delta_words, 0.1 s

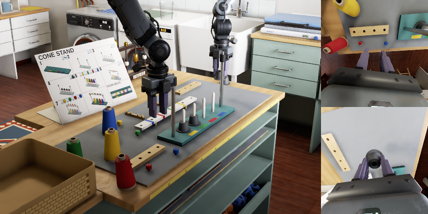R 266 616 1943, 0 100 0, 81 0 -59, 36. L -13 556 1340, 0 100 0, 77 0 64, 33. Base. Camera 742, 0 37 93, 100 1 0

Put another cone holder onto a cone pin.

R left 33 up 11 near 38 tipaway 0 close 5 L right 0 B500500500
